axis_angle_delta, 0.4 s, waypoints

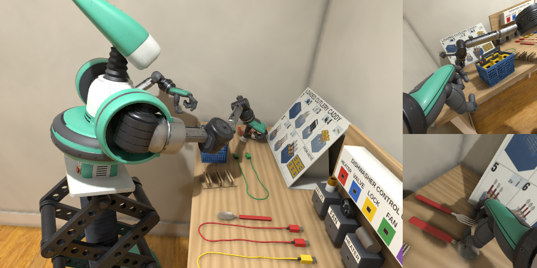R 706 58 3, 10 22 -97, 91 -41 0, 18, tips 17 24 106, 17 70 108, 6 44 75, -10 40 66, -21 39 60. L 413 202 115, 7 -49 -87, -73 57 -37, 19, tips 16 -23 107, 17 -71 108, 6 -43 74, -10 -41 66, -21 -40 59. Base. Camera -120 -855 583, 45 78 -43, 88 -47 7

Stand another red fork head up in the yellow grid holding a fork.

right position: 0.0 0.0 -0.3; rotation: 0.35 0.93 0.11 0.1; gripper: 1.8; thumb: 0.0 0.0 0.0; index: 0.0 0.0 0.0; middle: 0.0 0.0 -0.1; ring: 0.0 0.0 0.0; little: 0.0 -0.1 0.0
left position: 0.0 0.0 0.0; gripper: 2.0; thumb: 0.0 0.0 0.0; index: 0.0 0.0 0.0; middle: 0.0 0.0 0.0; ring: 0.0 0.0 0.0; little: 0.0 0.0 0.0
base: 0.0 0.0 0.0
